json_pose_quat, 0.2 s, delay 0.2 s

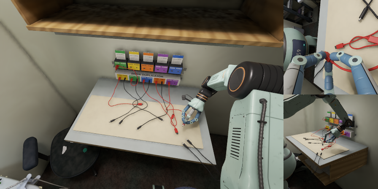R 408 8 919, -60 41 -69, 57 -39 -72, 12, tips 0 -20 147, 11 0 144, -11 0 144. Base. Head 8 50. Camera 46 221 1555, 64 9 -77, 14 -99 0
{"arm": {"position": [0.408, 0.008, 0.919], "rotation": [0.348, -0.813, -0.430, 0.184], "gripper": 0.012, "thumb": [0.000, -0.020, 0.147], "index": [0.011, 0.000, 0.144], "middle": [-0.011, 0.000, 0.144]}, "base": [0.000, 0.000, 0.000], "head": [0.141, 0.871]}

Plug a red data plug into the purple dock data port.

{"arm": {"position": [0.415, 0.033, 0.937], "rotation": [0.363, -0.872, -0.303, 0.127], "gripper": 0.009, "thumb": [0.000, -0.019, 0.147], "index": [-0.009, -0.003, 0.133], "middle": [0.009, -0.003, 0.132]}}
